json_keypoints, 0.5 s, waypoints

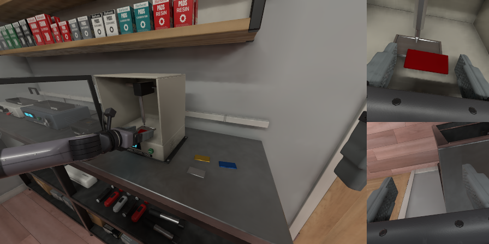R 320 -158 227, 0 0 -100, 0 100 0, 94. L 497 375 98, 97 -2 -25, -2 -100 0, 84. Camera 144 36 342, 84 35 -40, 39 -92 0
{"right": {"points": [320.3, -158.0, 347.5, 320.4, -214.9, 227.4, 320.3, -100.9, 227.5]}, "left": {"points": [380.8, 376.6, 127.9, 496.0, 322.6, 97.6, 497.9, 426.6, 97.9]}}

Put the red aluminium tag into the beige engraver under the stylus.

{"right": {"points": [320.3, -158.1, 348.0, 320.4, -215.1, 228.0, 320.3, -101.1, 228.0]}, "left": {"points": [381.1, 376.4, 128.8, 496.2, 329.5, 97.7, 497.7, 419.6, 97.8]}}
